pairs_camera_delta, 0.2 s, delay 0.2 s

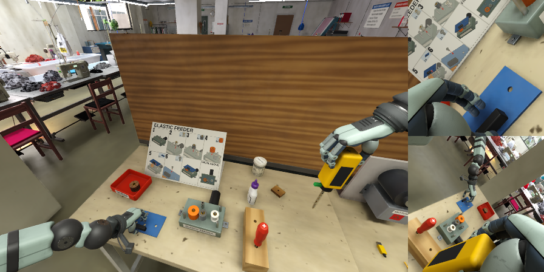R 320 64 383, 0 82 57, -99 -7 11, 35, tips 15 10 105, 20 57 105, 5 58 105, -9 58 102. L -249 345 629, 3 76 65, -28 63 -73, 30, tips 13 -18 104, 20 -61 105, 6 -60 105, -8 -34 56. Base. Camera 674, 0 -83 -56

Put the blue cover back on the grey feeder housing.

R: position x=+0 y=-1 z=+0 grip=-15 thumb thumb_x=+3 thumb_y=+46 thumb_z=-17 index index_x=-3 index_y=-25 index_z=-11 middle middle_x=-1 middle_y=-13 middle_z=-5 ring ring_x=+0 ring_y=-5 ring_z=-1 | L: position x=+0 y=+14 z=+9 rotation rx=+0.1 ry=-0.1 rz=-0.1 grip=-1 thumb thumb_x=+0 thumb_y=+0 thumb_z=+0 index index_x=+0 index_y=+0 index_z=+0 middle middle_x=+0 middle_y=+0 middle_z=+0 ring ring_x=+0 ring_y=+0 ring_z=+0 | base forward=+0 left=+0 turn_left=+0.0
